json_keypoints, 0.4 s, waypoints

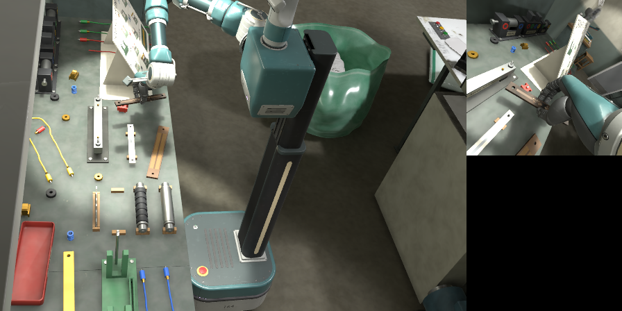R 401 -169 117, 2 -4 -100, 26 -97 4, 14, tips 15 32 124, 24 61 125, 6 61 125, -10 43 56, -22 42 51. Base. Camera 574 1259 1389, -25 -65 -72, -97 18 18
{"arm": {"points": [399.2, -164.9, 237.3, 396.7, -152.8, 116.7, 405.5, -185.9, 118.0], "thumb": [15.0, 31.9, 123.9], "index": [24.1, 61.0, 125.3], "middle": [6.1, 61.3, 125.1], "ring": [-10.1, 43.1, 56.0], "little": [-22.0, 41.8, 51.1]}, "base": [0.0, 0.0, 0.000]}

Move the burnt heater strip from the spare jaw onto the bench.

{"arm": {"points": [384.3, -172.2, 167.3, 383.5, -166.4, 47.0, 385.6, -186.5, 47.7], "thumb": [17.4, 54.7, 115.6], "index": [21.7, 48.4, 120.8], "middle": [5.6, 48.6, 119.8], "ring": [-10.1, 43.4, 55.7], "little": [-21.5, 41.5, 51.1]}, "base": [-0.6, -0.7, -0.001]}
